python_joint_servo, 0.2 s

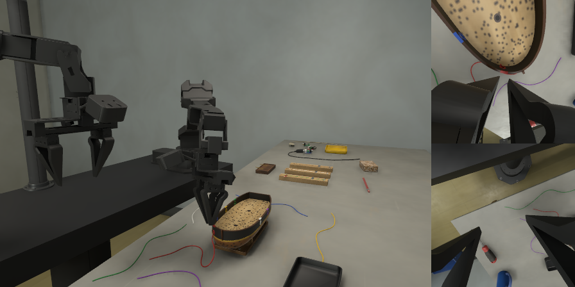R joints 50 7 91 -1 82 50, 312 -173 203, 1 -2 -100, 0 100 -2, 66. L joints 47 49 47 5 72 -79, 462 12 85, 9 -22 -97, 81 -55 20, 13. Camera 798 -468 355, -54 82 -19, 83 55 -1
right.servo_j([0.876, 0.122, 1.597, -0.019, 1.437, 0.877])
right.gripper.move(0.066)
left.servo_j([0.821, 0.856, 0.812, 0.093, 1.251, -1.378])
left.gripper.move(0.013)

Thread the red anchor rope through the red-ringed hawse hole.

left.servo_j([0.777, 0.822, 0.873, 0.195, 1.211, -1.477])
